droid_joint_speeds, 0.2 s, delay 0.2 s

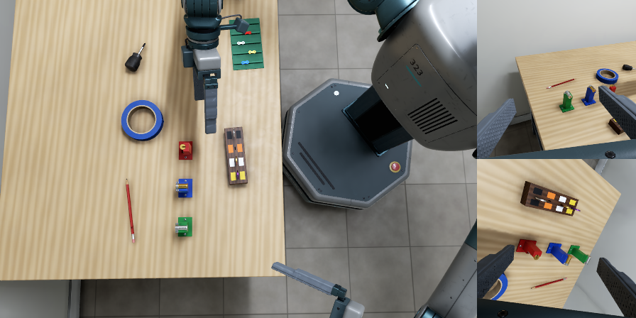R joints 34 62 -10 135 88 -84 78, 499 -274 181, 41 50 -76, 24 75 62, 128. L joints 45 32 -11 121 -103 81 6, 628 137 277, 49 -78 -40, -79 -59 17, 128. Torso joints 626. Camera 580 -37 1036, -9 -11 -99, -81 59 1

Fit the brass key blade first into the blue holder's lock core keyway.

[0.32, -0.24, -0.40, 0.04, -0.15, -0.26, -0.38, 0.00, 0.00, 0.00, 0.00, 0.00, 0.00, 0.00, 0.00, 0.00, 0.000]
